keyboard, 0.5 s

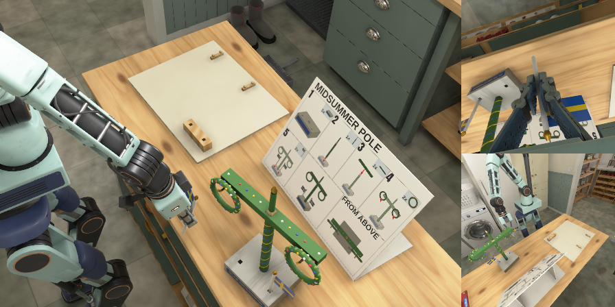R -89 1012 604, 25 96 16, -50 -2 87, 6. Base. Camera 1168, 1 79 62, 100 -1 0

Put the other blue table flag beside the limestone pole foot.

> d79 f26 s66 i10 q19 l11 x6
